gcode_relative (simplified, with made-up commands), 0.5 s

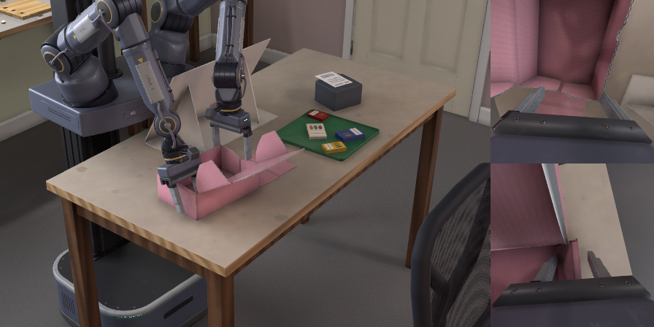R 549 -208 835, 35 -2 -94, -6 -100 0, 59. L 488 17 881, 7 0 -100, -100 -4 -7, 106. Base. Camera 1762 -1329 1897, -58 64 -50, 74 67 0

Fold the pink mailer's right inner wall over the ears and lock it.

T1 G91 G1 X1.9 Y-2.0 Z-1.1 A-0.1 B-0.7 C0.2 S19.3
T2 G91 G1 X0.0 Y0.0 Z0.0 A0.0 B0.0 C0.0 S105.8
